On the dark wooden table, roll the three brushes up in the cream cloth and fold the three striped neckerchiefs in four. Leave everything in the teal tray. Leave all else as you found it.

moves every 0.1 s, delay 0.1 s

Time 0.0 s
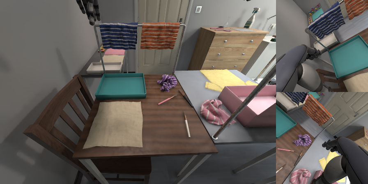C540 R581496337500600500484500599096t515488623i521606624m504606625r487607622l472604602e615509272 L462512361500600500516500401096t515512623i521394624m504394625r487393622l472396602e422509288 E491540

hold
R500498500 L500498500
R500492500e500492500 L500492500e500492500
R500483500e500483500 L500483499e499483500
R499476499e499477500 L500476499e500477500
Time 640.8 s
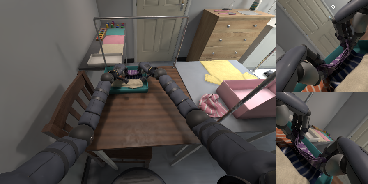C548 R502626412469582547455443569000t514538625i521552626m503551626r487547622l473549609e563606301 L477626408519582554472557423000t516459623i522446626m504446625r487452622l473449610e442612288 E496548

R500507497496500498500 L500507498496500501500e495498502
R500506498497500498500 L500506499497500501500e495497502
R500506499498500498500 L500506498497500501500e495497502
hold
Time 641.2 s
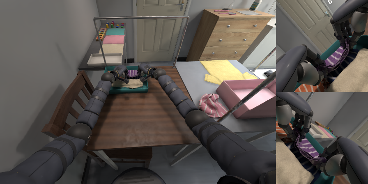C548 R502629410472586543453449572000t514539625i521552626m503551626r487547622l473549609e562606301 L477629407518586549471552419000t516459623i522446626m504446625r487452622l473449610e440611289 E496548

hold
L500500500
hold
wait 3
Le509502499
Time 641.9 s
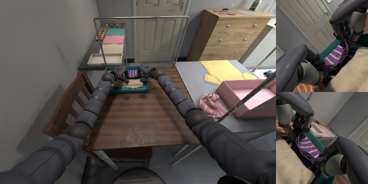C548 R502630410473586542453450572000t515539625i521552626m503551626r487547622l473549609e562606301 L477630407517586547471550419000t516459623i522446626m504446625r487452622l473449610e439611289 E496548

Le515504498
hold
hold
hold
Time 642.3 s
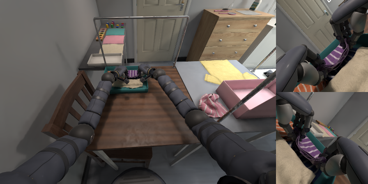C548 R502630410473586542453450572000t514539625i521552626m503551626r487547622l473549609e562606301 L477630407517586547471550419000t516459623i522446626m504446625r487452622l473449610e443612288 E496548

hold
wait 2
R499499499t502515495i499491497m501496498r500501500l500501500 L500499500t500491497i499507497m501502499r500498500l499499500
Rt501506498i500499499m501502499r500507500l500505500 L500498500t500498499i499501499m501499500r500494500l499495500e496498501
R499498499t501502499i500502499m501503499r500508500l499506500 Lt499505501i499496500m500495501r500490500l500492500e493498502
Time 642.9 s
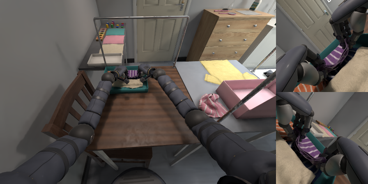C548 R502630410473586542453450572000t514538625i521552626m504551626r487547622l473550609e562606301 L477630407517586547471550419000t516459623i522446626m504446625r487451622l472449609e443612288 E496548

R499498500t501493499i500510500m500510499r500514500l499511500 L500498500t499509501i499493500m500493501r501492500l500489500
R499498500t501500499i500507499m500504500r500504500l500505500 Lr500493500l500494500e495498502
Rt501492499i500513498m500509500r500509500l500510500 L501498500t500508501i500493500m500494500r500492500l500491500
R499498499t500498500i500505499m500502500r500502500l500504500 L501498499t500503500i500497500m500497500r500495500l500495500
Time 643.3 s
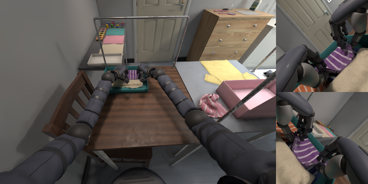C548 R502629410473586542453450572008t515535624i521558625m504559625r487558622l472559609e562606301 L477630407517586547471550419013t515467624i521439626m504439626r488441622l472439609e440611289 E496548

R499497495t500492500i500508500m500508500r500509500l500508500 L500496495t500505500i500495500m500495500r500493500l500493500e496503498
R500496490t500495500i500503500m500504500r500505500l500505500 L500495490t500503500i500498500m500497500r500497500l500497500e492506495
R501496488t500492500i500506500m500507500r500508500l500508500 L500496488t500506500i500494500m500494500r500494500l500494500e491506493
R501495488t500496500i500503500m500503500r500503500l500504500 L501495488t500503500i500497500m500497500r500497500l500497500e491505494
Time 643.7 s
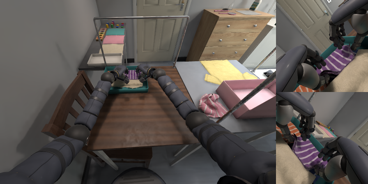C548 R502628407473586542453450572023t515528624i521566625m504566625r487566622l472568609e563607300 L477628404517586547471550419023t515472624i521434626m504434625r488434622l472432610e438612288 E496548

R500492490t500494500i500506500m500506500r500506500l500507500 L500492490t500506500i500494500m500494500r500494500l500494500e491504495
R500490491500500501500l500504500 L500491491t500503500i500497500m500497500r500497500l500497500e491503496
R500488491t500494500i500506500m500506500r500506500l500506500 L500489492501500500500t500506500i500494500m500494500r500494500l500494500e491501497
R501488492501500501500 L500488493t500503500i500497500m500498500r500497500l500497500e490500498
